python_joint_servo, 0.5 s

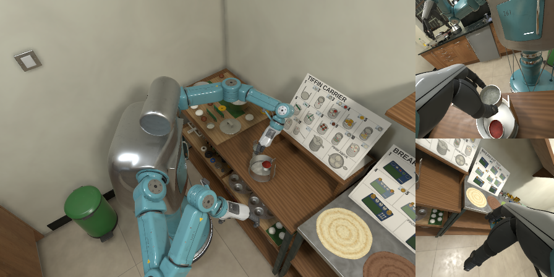R joints 64 75 -15 140 81 -102 53, 401 -313 1052, 0 0 -100, 100 0 0, 96, tips 15 -12 123, 21 106 124, 4 106 125. L joints 99 22 -88 60 127 -94 -69, 511 107 926, -25 12 -96, 42 91 0, 27, tips 15 -17 124, 15 -73 125, 6 -45 63. Torso joints 227. Base. Camera 393 -703 1947, -10 65 -75, 99 5 -9
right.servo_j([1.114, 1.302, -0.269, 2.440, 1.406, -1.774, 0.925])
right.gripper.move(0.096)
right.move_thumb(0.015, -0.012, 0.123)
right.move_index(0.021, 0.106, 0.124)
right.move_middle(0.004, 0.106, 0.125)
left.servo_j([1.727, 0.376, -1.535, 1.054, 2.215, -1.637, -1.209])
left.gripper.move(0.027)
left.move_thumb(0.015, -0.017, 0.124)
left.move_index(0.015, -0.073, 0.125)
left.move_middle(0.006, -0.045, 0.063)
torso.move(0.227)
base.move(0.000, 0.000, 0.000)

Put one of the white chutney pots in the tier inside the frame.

right.servo_j([1.115, 1.302, -0.269, 2.440, 1.407, -1.774, 0.925])
left.servo_j([1.593, 0.342, -1.597, 0.980, 2.163, -1.530, -1.335])
left.gripper.move(0.012)
left.move_thumb(0.016, -0.030, 0.122)
left.move_index(0.016, -0.061, 0.123)
